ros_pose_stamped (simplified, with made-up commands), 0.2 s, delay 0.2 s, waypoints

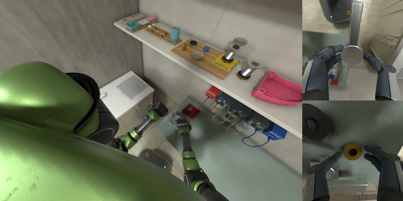R 475 -34 30, -8 0 -100, -99 8 8, 55, tips 0 -36 145, 12 36 146, -12 36 147. L 381 194 190, -2 -6 -100, 26 96 -6, 41, tips 0 30 145, 12 -29 146, -12 -27 146. Base. Camera 92 37 976, 45 28 -85, 52 -85 0
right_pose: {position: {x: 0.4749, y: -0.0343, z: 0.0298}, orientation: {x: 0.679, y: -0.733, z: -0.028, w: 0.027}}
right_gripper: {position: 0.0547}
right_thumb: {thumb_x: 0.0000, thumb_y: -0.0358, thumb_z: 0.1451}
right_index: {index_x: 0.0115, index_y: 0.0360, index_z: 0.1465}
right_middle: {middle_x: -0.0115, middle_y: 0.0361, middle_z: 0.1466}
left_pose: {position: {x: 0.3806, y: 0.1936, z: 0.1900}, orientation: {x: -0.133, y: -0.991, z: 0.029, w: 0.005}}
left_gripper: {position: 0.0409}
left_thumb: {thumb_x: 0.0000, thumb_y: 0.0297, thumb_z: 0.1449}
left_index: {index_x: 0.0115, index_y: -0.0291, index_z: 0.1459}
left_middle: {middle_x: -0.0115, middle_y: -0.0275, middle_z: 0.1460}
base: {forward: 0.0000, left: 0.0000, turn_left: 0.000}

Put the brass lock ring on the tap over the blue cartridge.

right_pose: {position: {x: 0.4752, y: -0.0352, z: 0.0207}, orientation: {x: 0.679, y: -0.733, z: -0.027, w: 0.026}}
right_gripper: {position: 0.0588}
right_thumb: {thumb_x: 0.0000, thumb_y: -0.0389, thumb_z: 0.1452}
right_index: {index_x: 0.0115, index_y: 0.0382, index_z: 0.1464}
right_middle: {middle_x: -0.0115, middle_y: 0.0382, middle_z: 0.1464}
left_pose: {position: {x: 0.3805, y: 0.1939, z: 0.1899}, orientation: {x: -0.133, y: -0.991, z: 0.028, w: 0.005}}
left_gripper: {position: 0.0273}
left_thumb: {thumb_x: 0.0000, thumb_y: 0.0038, thumb_z: 0.1359}
left_index: {index_x: 0.0115, index_y: -0.0062, index_z: 0.1381}
left_middle: {middle_x: -0.0115, middle_y: -0.0081, middle_z: 0.1408}
base: {forward: -0.0002, left: -0.0003, turn_left: 0.000}
